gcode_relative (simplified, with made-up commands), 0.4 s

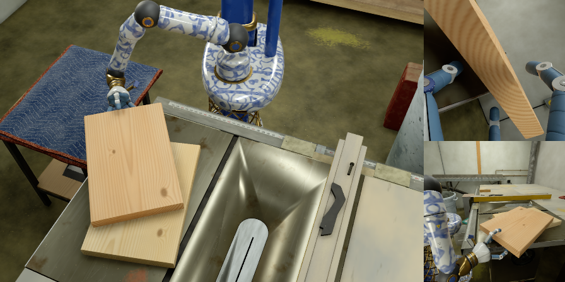R 375 -396 908, 94 33 1, 28 -82 49, 104, tips 0 -60 147, 52 30 146, -52 30 147. Camera 1386 58 2110, -61 -7 -79, -9 100 -2

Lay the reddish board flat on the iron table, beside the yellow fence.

G91 G1 X56.5 Y18.9 Z-1.1 A0.1 B-0.1 C-0.3 S103.5
